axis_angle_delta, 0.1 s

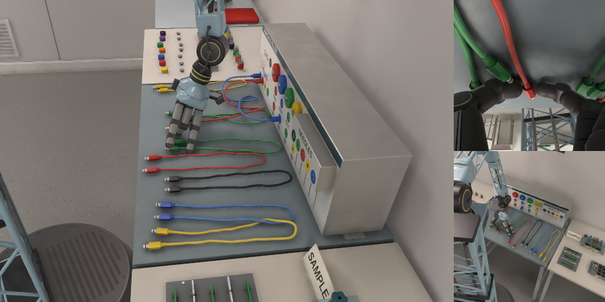R 473 -97 856, -40 14 -91, -42 -91 5, 18, tips 0 -22 157, 30 126 156, 0 19 160, -30 123 158. Camera 34 -1026 1566, 44 65 -62, 84 -54 3

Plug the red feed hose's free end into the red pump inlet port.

position: 0.0 0.0 -0.2; rotation: 0.72 0.64 0.27 0.1; gripper: 1.1; thumb: 0.0 0.2 0.0; index: 0.0 -0.1 0.1; middle: 0.0 -0.5 0.0; ring: 0.0 0.2 -0.1
